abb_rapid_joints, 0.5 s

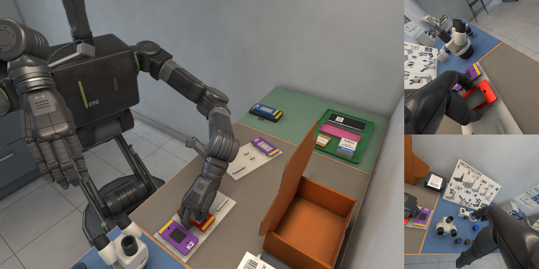R joints 123 46 -79 104 -100 99 -115, 508 -207 1104, 0 0 -100, 99 -17 0, 96, tips 15 -12 123, 21 106 124, 4 106 125, -13 107 122, -28 104 102. L joints 75 17 -60 66 84 -71 -41, 594 13 805, 0 0 -100, -18 98 0, 50, tips 15 -14 124, 24 -78 125, 6 -78 125, -10 -40 61, -21 -40 55. Torso joints 199. Base. Camera 948 -251 1438, -61 51 -61, 65 76 -2
T_ROB_R: MoveAbsJ [123.2,46.4,-79.5,104.5,-100.3,98.8,-115.4], vmax, fine, tool0;
T_ROB_R: g_MoveTo 96.0;
T_ROB_R: Set_thumb [14.9,-12.0,123.1];
T_ROB_R: Set_index [21.1,105.6,124.2];
T_ROB_R: Set_middle [3.9,106.3,125.3];
T_ROB_R: Set_ring [-12.5,106.7,121.6];
T_ROB_R: Set_little [-28.1,104.4,102.2];
T_ROB_L: MoveAbsJ [75.3,16.7,-60.3,65.7,84.0,-71.1,-40.9], vmax, fine, tool0;
T_ROB_L: g_MoveTo 49.7;
T_ROB_L: Set_thumb [15.2,-13.6,124.5];
T_ROB_L: Set_index [24.0,-78.2,125.5];
T_ROB_L: Set_middle [5.8,-78.3,125.1];
T_ROB_L: Set_ring [-9.8,-39.9,60.8];
T_ROB_L: Set_little [-21.0,-39.9,55.1];
Set_torso [198.9];
Set_base [0.0,0.0,0.0];

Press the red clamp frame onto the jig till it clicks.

T_ROB_L: MoveAbsJ [77.2,16.9,-59.5,66.6,84.6,-73.2,-39.4], vmax, fine, tool0;
T_ROB_L: g_MoveTo 35.1;
T_ROB_L: Set_thumb [18.3,-53.0,113.2];
T_ROB_L: Set_index [22.4,-57.1,121.4];
T_ROB_L: Set_middle [5.3,-58.1,119.1];
T_ROB_L: Set_ring [-9.8,-40.8,57.1];
T_ROB_L: Set_little [-21.0,-39.9,53.1];
Set_base [0.1,0.0,0.0];
